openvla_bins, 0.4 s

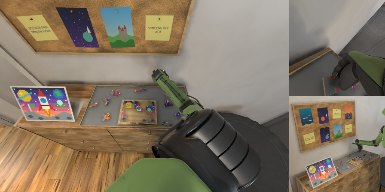R 194 -42 836, 5 61 79, 97 -22 11, 5, tips 15 37 124, 24 57 126, 7 57 125, -10 41 63. Base. Head -40 52. Camera 709, 0 -62 -79

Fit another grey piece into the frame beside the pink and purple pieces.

111 161 101 140 76 48 5 128 128 128 128 128 128 128 128 128 128 128 128 128 128 128 128 128
